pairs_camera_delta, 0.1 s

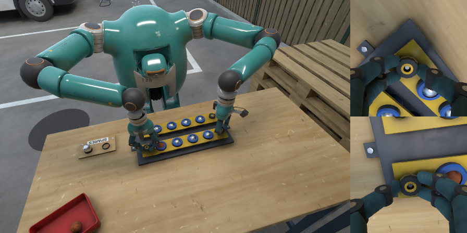R -113 117 730, 5 72 70, 98 -16 9, 20, tips 0 -18 145, 12 19 146, -12 19 146. L 187 53 773, 5 71 70, -49 63 -61, 20, tips 0 18 144, 12 -19 146, -12 -17 146. Base. Camera 1493, -5 -71 -70

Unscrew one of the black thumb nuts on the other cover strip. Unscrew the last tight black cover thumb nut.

R: position x=+1 y=+0 z=+0 rotation rx=-1.1 ry=-21.5 rz=-20.9 grip=-15 thumb thumb_x=+0 thumb_y=+17 thumb_z=-7 index index_x=+0 index_y=-15 index_z=-5 middle middle_x=+0 middle_y=-13 middle_z=-5 | L: position x=+3 y=+0 z=-2 rotation rx=-1.5 ry=-21.1 rz=-21.3 grip=-14 thumb thumb_x=+0 thumb_y=-20 thumb_z=-9 index index_x=+0 index_y=+16 index_z=-6 middle middle_x=+0 middle_y=+16 middle_z=-6 | base forward=+0 left=+0 turn_left=+0.0
